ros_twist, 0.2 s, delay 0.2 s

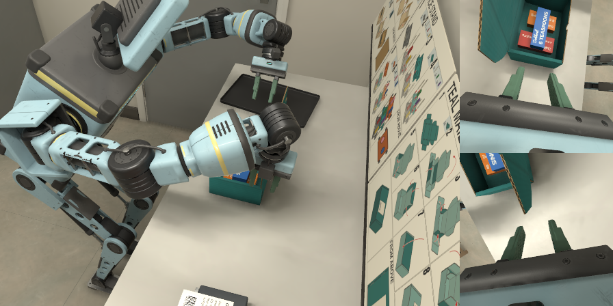R 636 -205 184, -9 11 -99, 100 -2 -9, 42. L 556 184 164, -2 -61 -79, -100 2 1, 42. Base. Camera 702 -869 893, -17 71 -68, 96 26 4

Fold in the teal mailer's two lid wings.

right_twist: {linear: {x: 0.000, y: 0.000, z: 0.000}, angular: {x: 0.00, y: 0.00, z: 0.00}}
right_gripper: {position: 0.042}
left_twist: {linear: {x: 0.169, y: 0.002, z: 0.013}, angular: {x: -0.02, y: 0.01, z: 0.00}}
left_gripper: {position: 0.039}
cmd_vel: {linear: {x: 0.000, y: 0.000}, angular: {z: 0.00}}
